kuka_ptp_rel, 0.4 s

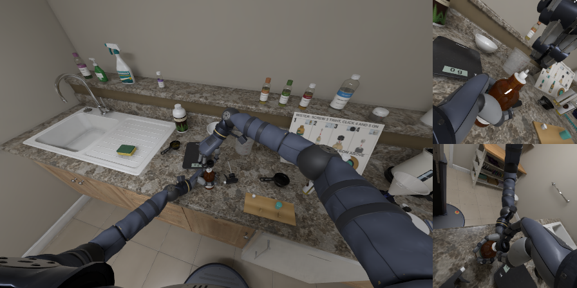R joints 76 2 -83 55 111 -79 -80, 514 93 1108, -1 0 -100, -63 78 0, 26, tips 15 24 124, 23 65 125, 6 66 125, -10 43 56, -22 41 51. L joints 8 29 -34 85 114 -17 -10, 519 71 976, 10 -95 -31, -99 -11 1, 17, tips 15 -22 123, 22 -57 124, 5 -52 124, -12 -63 121, -28 -75 109. Torso joints 902. Base. Head 8 45. Camera 131 13 1616, 70 10 -71, 14 -99 0

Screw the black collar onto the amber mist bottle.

R: PTP_REL {A1 -0.41, A2 -1.38, A3 -0.09, A4 -1.91, A5 -0.34, A6 0.14, A7 -0.67}
R: GRIP(11.5)
L: PTP_REL {A1 -0.14, A2 -0.04, A3 0.30, A4 -0.07, A5 0.18, A6 -0.27, A7 -0.26}
L: GRIP(2.1)
